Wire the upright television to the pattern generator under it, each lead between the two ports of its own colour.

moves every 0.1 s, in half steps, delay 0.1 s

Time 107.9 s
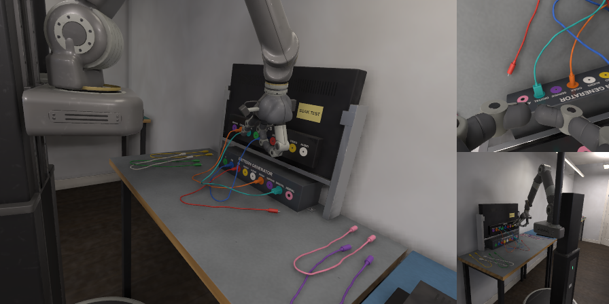C517 R538554421511597520468485593003t500486658i530625657m500512660r470622659e474406394

R510598492501518490500
R503600501500516491500
R500596504500516491500
R498576505501514493500
R497552504502508495500
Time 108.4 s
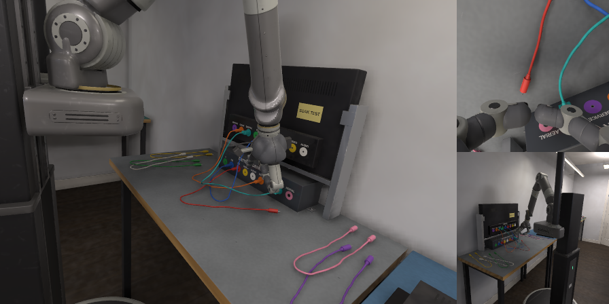C517 R539579420521596518482486597003t500486658i530625657m500512660r470622659e494421390

R497528504501504497500
hold
hold
hold
R495520503
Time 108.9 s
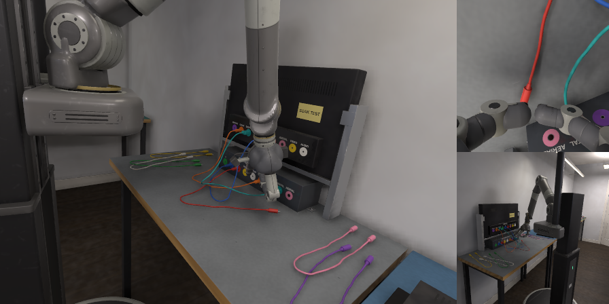C517 R539583420522596518483486598003t500486658i530625657m500512660r470622659e496424388

R490540508
R493546508
R497540504t500496500m500504500
R498526501t500493500m500507500
R500512500
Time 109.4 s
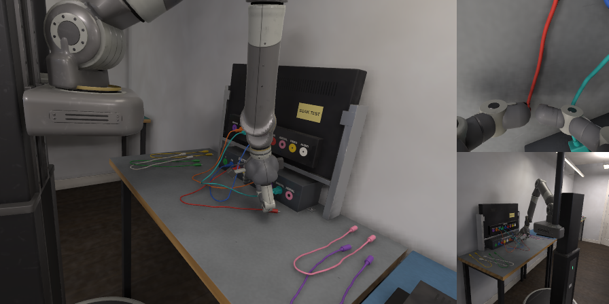C517 R538593422522596518483486598009t500483658i530625657m500515660r470622659e503432387

R500506500e506508490
R500506500m500502500
R501512497
R500516500t500499500
R500514500
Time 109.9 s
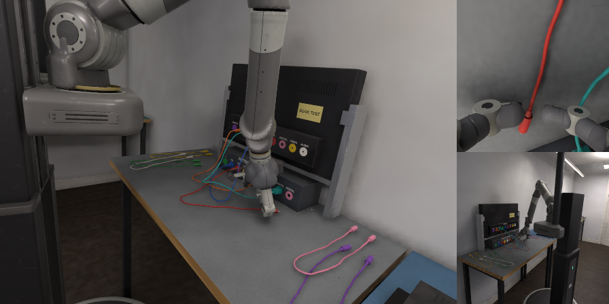C517 R538596422522596518483486598016t500479658i530625656m500519660r470622659e506435385

R500512500i500499501
hold
Ri500498502
Rt500499501
hold
Rt500503501m500496500r500503498
Rt500504501i500499501m500495500
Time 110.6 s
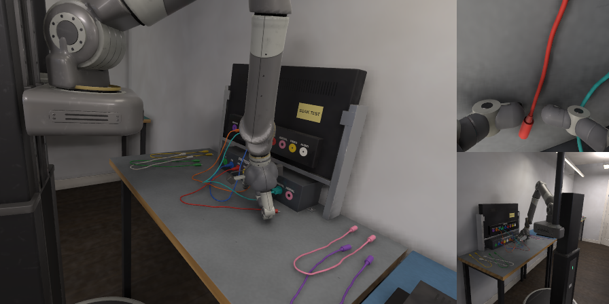C517 R538597422523596518483486598016t500479657i530626656m500519660r470623659e506436385

Rm500495500
Rt500504501m500495500
Rm500495500
Rt500503500m500495500
Rt500504500m500495500
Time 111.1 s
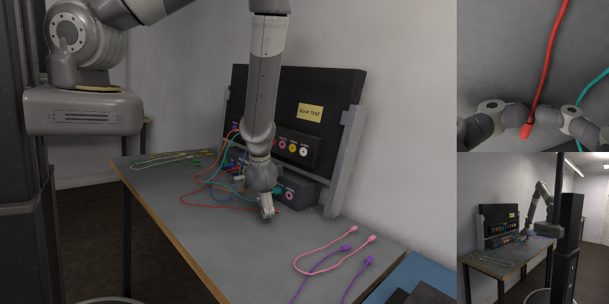C517 R538597421523596518483486598004t500484658i530626656m500512660r470624657e506436385

Rt500504500m500495500
Rt500504500m500495500
Rt500499500m500495500
Rt500503498i500497502m500493496r500499501
Rt500512493i500494505m500481487r500494505
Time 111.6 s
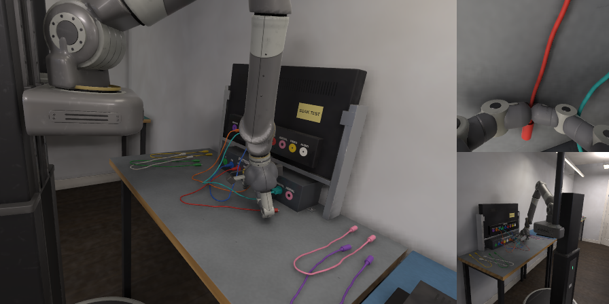C517 R538597422522596518483486598000t500486658i530626656m500507661r470625657e506436385

Rt500520487i500493506m500471476r500493506
Rt500522485i500493506m500468472r500492506
R498500501i500492506r500492506
R497488499t500521485i500492506m500467472r500492506
R494476494i500492506r500492505
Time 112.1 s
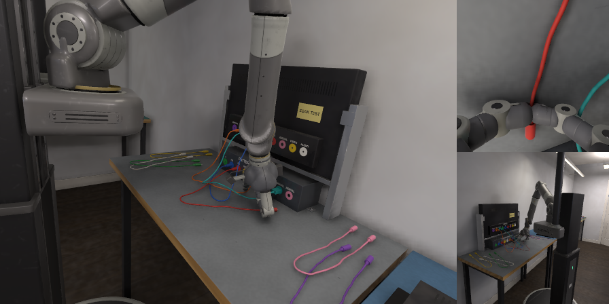C517 R538597422522596518483486598000t500488657i530619661m500506661r470614665e506436385

R481464486t500520486i500492506m500468474r500492505
R471456477t500517489i500492505m500472479r500492505
R475454480t500514491i500492505m500476483r500492505
R487456489t500513492i500492505m500479485r500492505
R496474497i500492505r500491504
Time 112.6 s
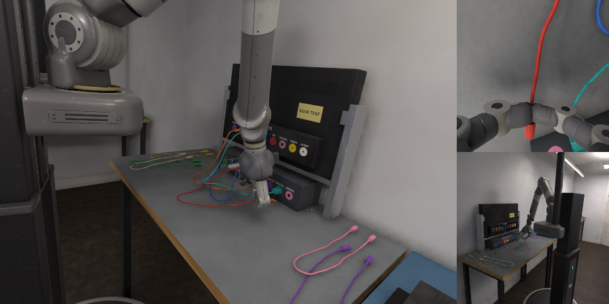C517 R533585417523596518483486598000t500488658i530606670m500507661r470601674e497424382

R500492500t500511494i500492505m500482488
R500500500i500491504r500496502
Rt500511493i500493503r500498501
Ri500495502m500481487
Rr500499500
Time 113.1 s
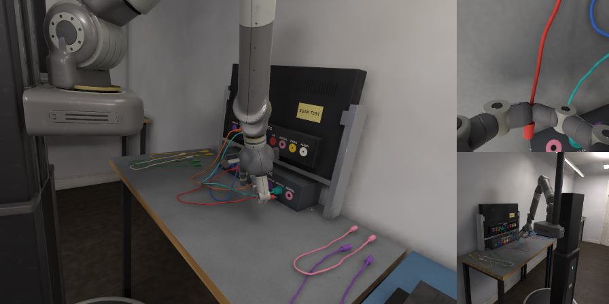C517 R532584417523596518483486598000t500488658i530595676m500507662r470594677e496423383

R500496500
R498476505500498500500
R497454511500494500500r500501500
R494430515500492500500
R496414518500492500500
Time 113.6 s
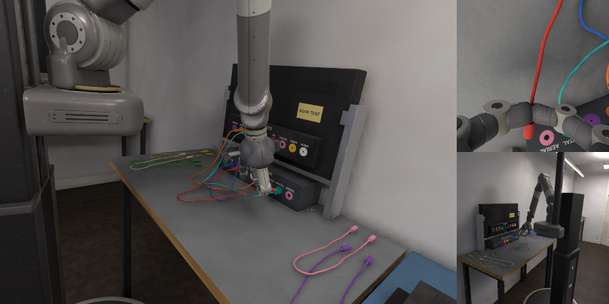C517 R532576419522596518480486597000t500488658i530594676m500507662r470594677e492419385

R494408522498490501500t500512492m500480486
R492410527498486501500t500514491i500501500m500476483
R488414536498482501500t500516489m500474480e415454536
R483426544497476499500t500518487m500471476e427464529
R477452554497470499500t500520485m500468473e453480519
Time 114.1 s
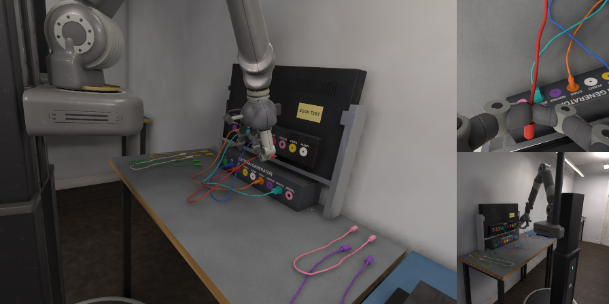C517 R529550428520596520465488593000t500488658i530595676m500507661r470594677e464401395

R476478556498468501500t500522484i500499500m500466470e480494513
R482488563500468500500
R488486566499470498500
R502494565499474498500
R517508559500480500500t500521485m500467472r500499500
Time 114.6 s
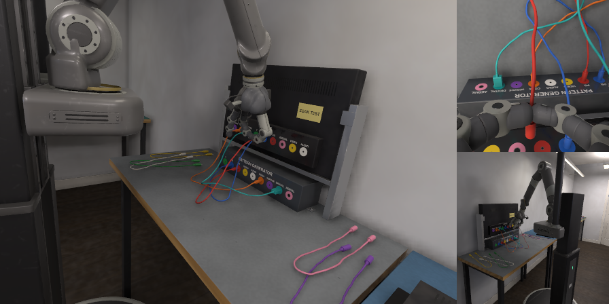C517 R524545444515596523441490580000t500489658i530594676m500507661r470594677e461400399

R526522543t500518487i500496502m500471477r500496501
R523528526t500515490i500492503m500475482r500494502
R513518511500500500500t500513491i500495502m500478484
Rt500513492i500499500m500478485r500499501
R501500497t500511493i500503499m500481487r500502499
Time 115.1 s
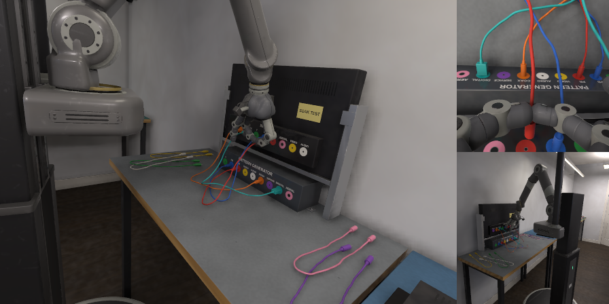C517 R529550452512596524436490576000t500489659i530588679m500507662r470589678e470405404

R499500498i500504499r500503499
Ri500504499r500503498
R500500500r500503499
R500500500i500501499
R506498503502502499500i500501499
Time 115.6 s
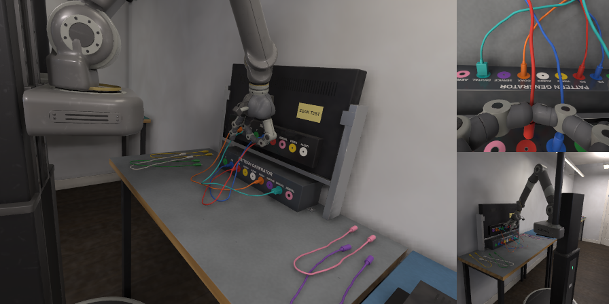C517 R529550452513596524436490576000t500488659i530593677m500507662r470593677e470405404

R513496511502504499500
R517496514500504500500
R518498515
R517502514
R513504511
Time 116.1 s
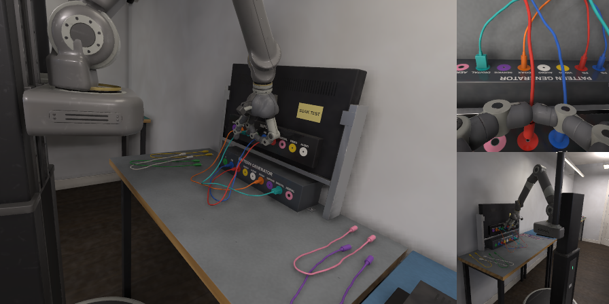C517 R534550455513596524438489578000t500488659i530594676m500507662r470594677e472406406

R511504508
R508502507r500501500
R509498509499498498500t500513492m500479485
R512496509501496497500t500515490m500476482
R512496509t500517488m500473479
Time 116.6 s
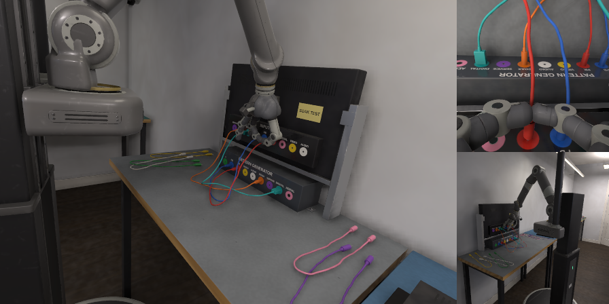C517 R535551457513596524437490577000t500488659i530594676m500507662r470595677e473408407

Rt500519487m500470476
R509498509t500520485m500467473
Rt500522483m500465469
hold
hold
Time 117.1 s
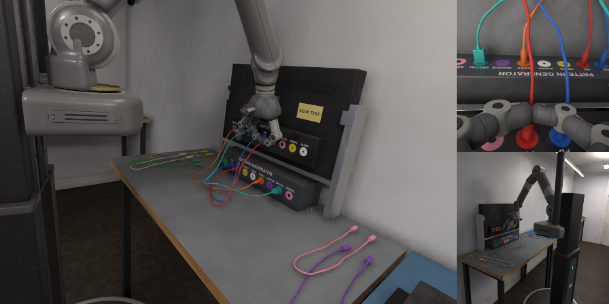C517 R535551457513596524437489577000t500489658i530594676m500507662r470595677e474408407

R515496510500496500500
R519496514500492500500
R525496516
R523498517
R522496520501498497500m500465470
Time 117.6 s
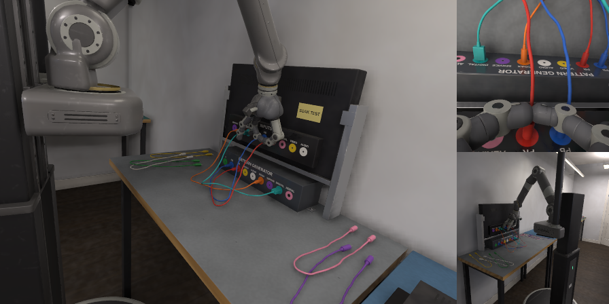C517 R536551457511596524435489575000t500489658i530594676m500507662r470595677e475409407

hold
R521498521
hold
R520498519
R512498514
R504498507
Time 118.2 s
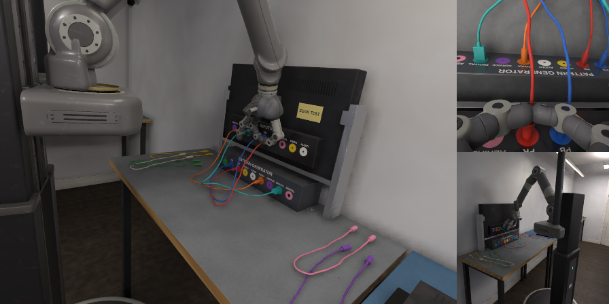C517 R536551458512596524435489575000t500489658i530594676m500507662r470595677e475408407

R499498503
R497498499
R497500499
Rt500521485m500467472
R497500499t500518487i500496502m500471477r500497501
Rt500515490i500492503m500475482r500495502
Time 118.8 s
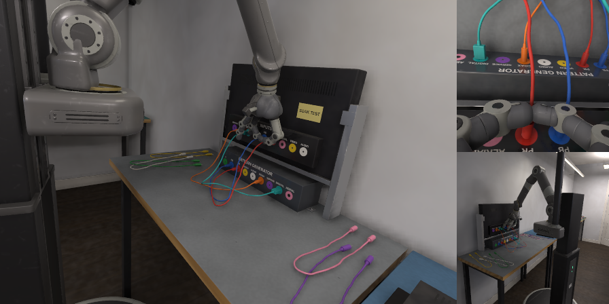C517 R536550458512596525434489574000t500489659i530594677m500507662r470594677e474408406

Rt500513491i500493503m500478484r500496501
Rt500509493i500506498m500485488r500507497
Rt500500497i500517492m500499495r500521489
Rt500493499i500526486m500509498r500523487
Rt500492500i500527482m500510499r500517489
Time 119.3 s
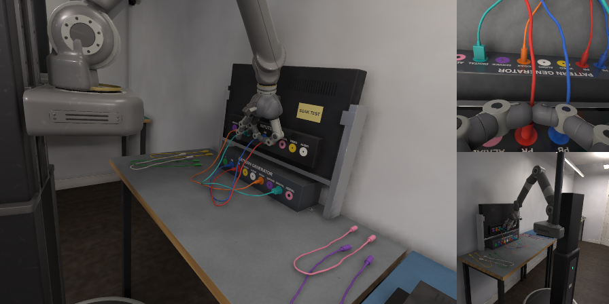C517 R536550458512596525434489574000t500488658i530599674m500508660r470604672e474408406

Ri500521485m500510501r500515489
Rt500497500m500505500r500512491
Rt500499500m500501500
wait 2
R499496498r500502498
R492480490
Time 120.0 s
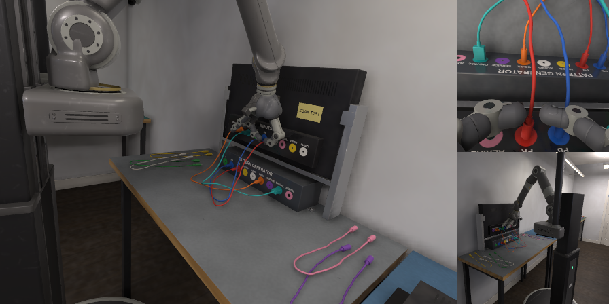C517 R536550457512596525434489574013t500481658i530625657m500517660r470623659e474408406

R483462477t500498500m500502500
R474456457
R473466439500498500500m500502500
R501500427502496499500e492490465
R533534420503494501500
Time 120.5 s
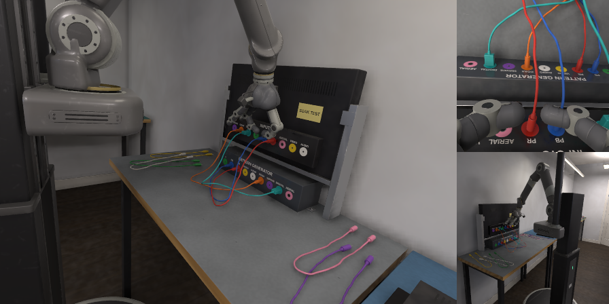C517 R531542446513596525433490573016t500479658i530625657m500519660r470623659e465401398

R549550420503494501500
R552550421502496499500
R551548424502496499500
R555548426502494499500
R557550425502494499500e557546434
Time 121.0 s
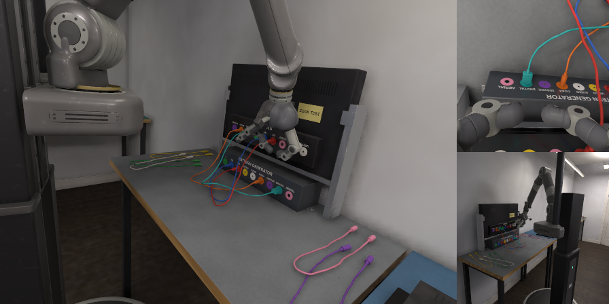C517 R542554427512595528430488570017t500479658i530625657m500519660r470623659e479408388

R558548427503496498500e554552420
R562546431503496498500e550560417
R569546439502496499500e550564429
R575546449502496499500e548568442
R582544459503496498500
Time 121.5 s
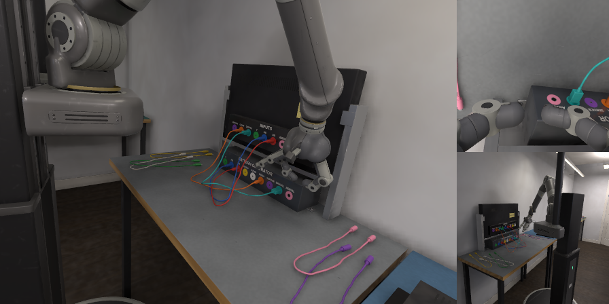C517 R562568406510595531426487565017t500479658i530625657m500519660r470623659e497428365

R589542471501496497500
R594540484501496497500
R595536498
R590532501501498497500
R574524502501498497500
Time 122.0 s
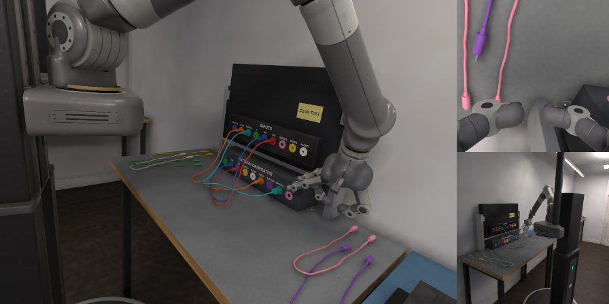C517 R585579401509594533423486563017t500479658i530625657m500519660r470623659e508445362

R555518504501498497500
R527508503
hold
R501496502
hold
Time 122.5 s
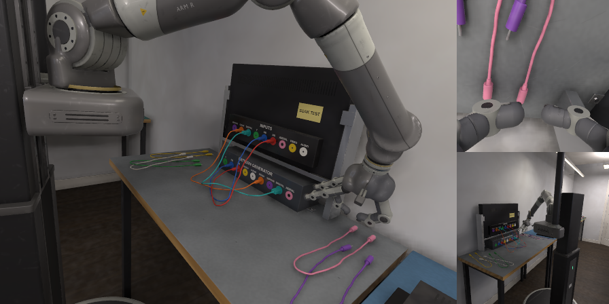C517 R597583401510594534422486561017t500479658i530625657m500519660r470623659e514457365

R501504502
R498522501495500496500
R498540501492502490500
R499548503492502490500
R500548500493502492500
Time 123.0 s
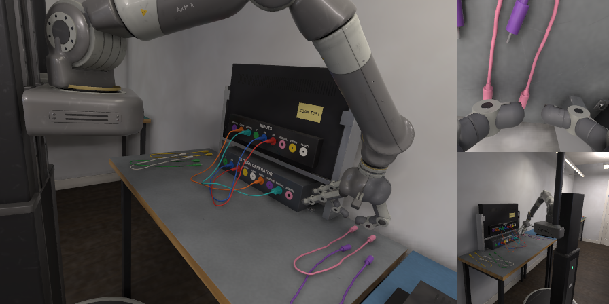C517 R597589401514594530422492562017t500479658i530625657m500519660r470623659e515459366

R500538500497500495500
R501526502
R500520500
R498516501
hold
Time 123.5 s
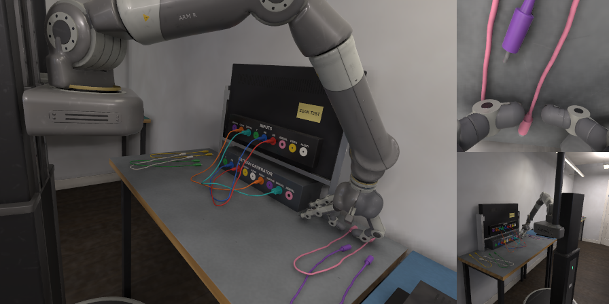C517 R597597401517594528422496562016t500479657i530625657m500519660r470623659e516463367

R500506500t500499501
Ri500500499
Rt500498501
Rt500503501i500499500m500496500r500502498
Rt500504501i500500501m500495500
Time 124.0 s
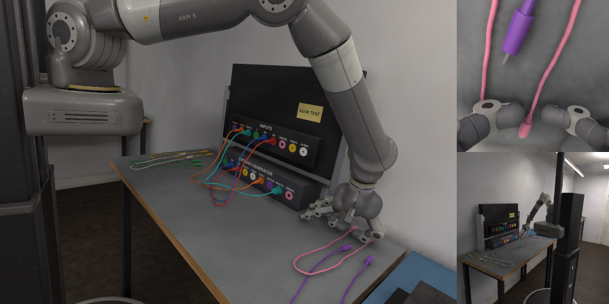C517 R597597401518594528422496562016t500480657i530625656m500519660r470623659e516463367

Rt500504501m500495500
Rt500504501m500495500
Rm500495500
R496506505t500503501m500495500
Rt500503500m500495500
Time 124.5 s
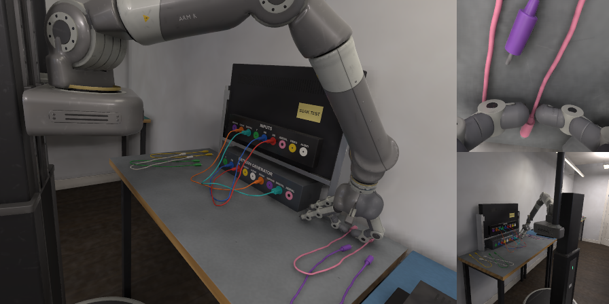C517 R598597401518594528422496562005t500484658i530625656m500512660r470622660e516463367

Rt500504500m500495500
Rt500504500m500495500
Rm500495500
Rt500501500
Rt500507496i500498502m500487492r500501499
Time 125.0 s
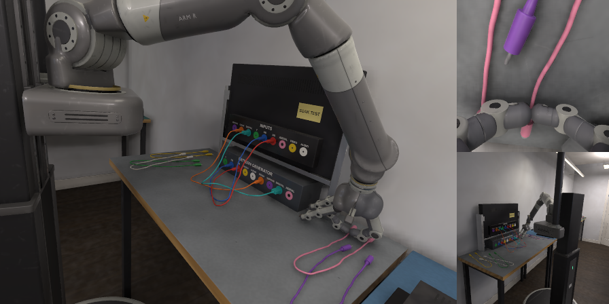C517 R597597401517594528422496562000t500486658i530625657m500507661r470622660e516463367

Rt500516490i500494505m500475481r500498502
R498506501t500522485i500492506m500467472r500494505
R498504501i500492507r500492506
R498494501r500491506
R500480500i500492506m500467472r500493505
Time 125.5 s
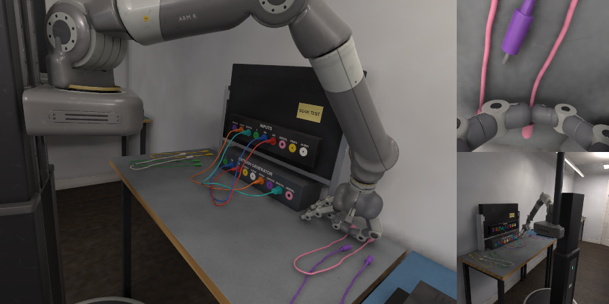C517 R597597401517594528422495562000t500488657i530622659m500507660r470616664e516463367

R502462499t500521485i500491507r500492505
R500450500t500520486i500492506m500468474r500492505
R500450500t500517489i500492505m500472479r500492505
R500458500t500514491i500492505m500476483r500492505
R500476500t500511493i500492505m500481487r500492504
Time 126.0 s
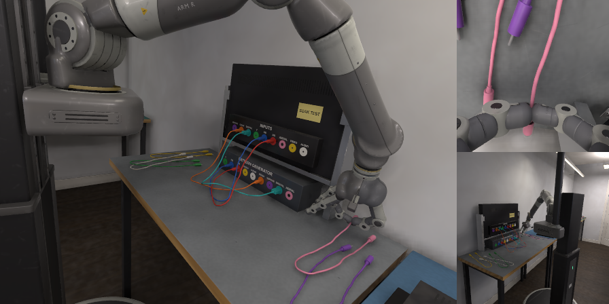C517 R597587401517594528422496562000t500488658i530610669m500507661r470604672e514456366

Rt500511494i500492504m500482488r500497501
Rt500512493i500495503m500480487
Rt500514491m500477483r500499500
Rt500516489i500498501m500474480r500497501
R496496497t500519486i500499500m500469475
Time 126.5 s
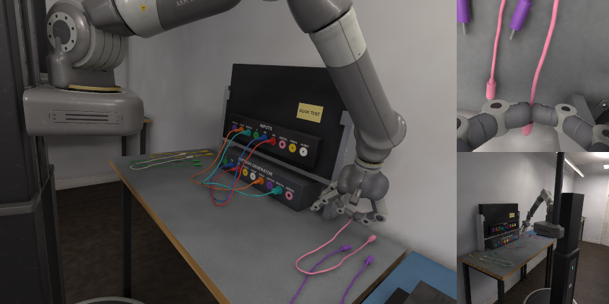C517 R597584401517594528422495562000t500487658i530600674m500507661r470598675e513453366

R478486489500502500500t500521485m500467472r500497501e487472498
R456474479i500499500r500497501
R431460467t500518488i500495502m500471478r500495502e458438461
R419450460501502502500t500515491i500493503m500476483r500493503e445430446
R413448459t500512492m500480486r500495502e439430452
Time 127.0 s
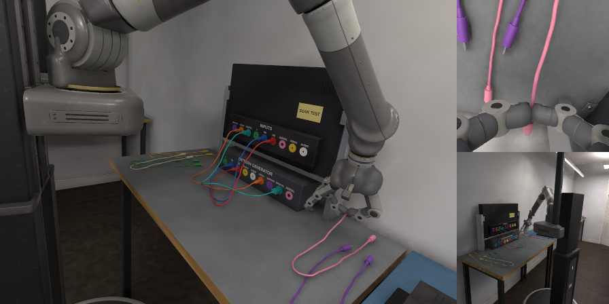C517 R586577396518594528423496563000t500488658i530596676m500507661r470592677e504440359

R410450465503502501500t500514491m500476483r500499500e434430463
R404452480503502501500t500517489m500473480r500503499e431434465
R402456497504504503500t500519487i500501499m500470476r500504498e431440470
R407468522504506503500t500521485m500468473r500504499e444450490
R414484552505508502500t500522484i500502499m500465470r500503499e460458511
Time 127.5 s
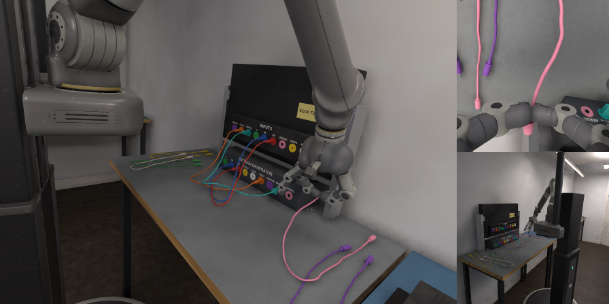C517 R560564390519594529425495566000t500488658i530592677m500507662r470592677e485422352

R424502574505508502500
R435522581505508502500t500520485m500468473
R450548578505508502500t500522484m500465470
R461568570505508502500
R475576557
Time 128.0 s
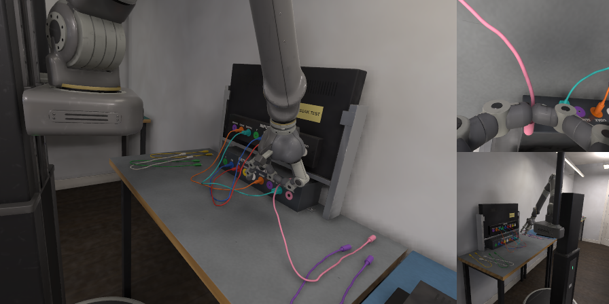C517 R542570410521592532431491572000t500488658i530594676m500507661r470594677e490422360

R488576545503502501500
R503564530502502499500
R515548519
R510524510
R504506503
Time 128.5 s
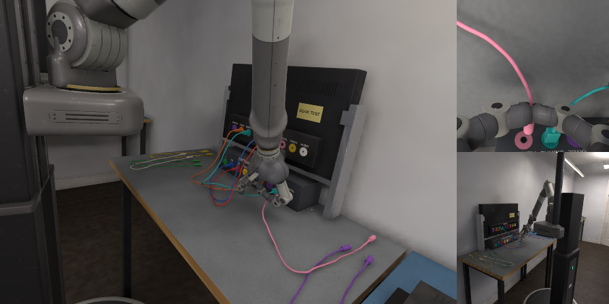C517 R542588420522592533432490573000t500488658i530594677m500507662r470594677e502434365

Rt500521485m500467472
Rt500518487i500496501m500471477r500496501
R500500500t500515490i500493503m500475482r500494502
Rt500512492i500494502m500480486
Rt500511493i500499500m500481487r500499500
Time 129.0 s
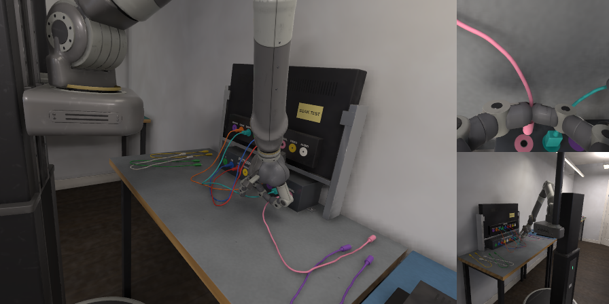C517 R542588420522592533432490573000t500488659i530591678m500507662r470591678e502434365

Ri500503499r500503499
Ri500505498
Rr500504499
Ri500503499
Rr500502499
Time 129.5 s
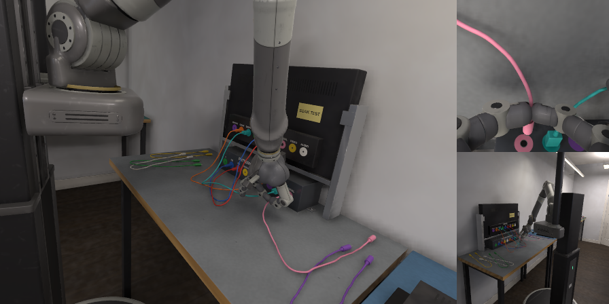C517 R542588420522592533432490573000t500488659i530592677m500507662r470593677e502434365

R501500502
R508498507500504500500
R518496515500508500500
R525496520
R528500521
R520502516
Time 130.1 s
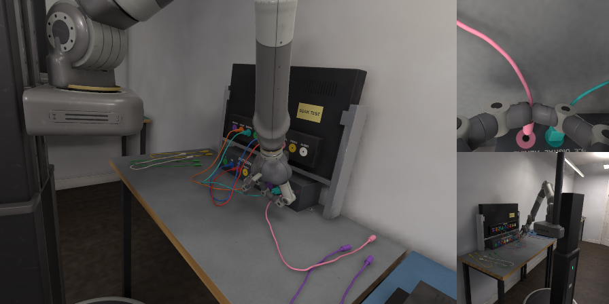C517 R546587423523592532435490575000t500488659i530594676m500507662r470594676e503434370

R515504510
R509502509
R508500507
R508500507
R509498509t500512492m500479485
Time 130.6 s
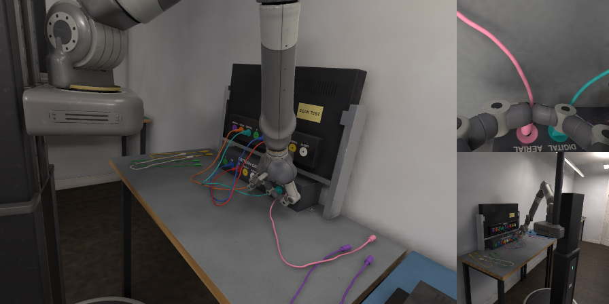C517 R549588426523592532435490575000t500488658i530594676m500507662r470594676e504435372

R509498509500500500500t500514491m500476482
R509498509t500516489m500473479
Rt500518487m500470476
Rt500520486m500468473
Rt500522485m500465470
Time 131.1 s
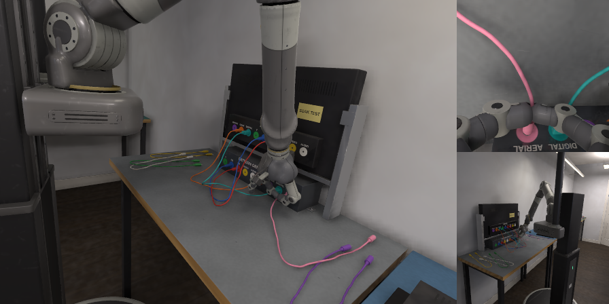C517 R550588426522592532435489576000t500488658i530594676m500506661r470594676e504435373

R510500510
R515500515
R520498516
R522498515
R520498516
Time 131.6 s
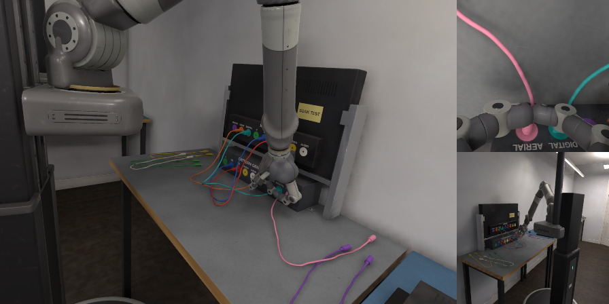C517 R551588427522592532436489576000t500489658i530594676m500507661r470594676e505436374

hold
hold
R509496511
R500496504
R496496500
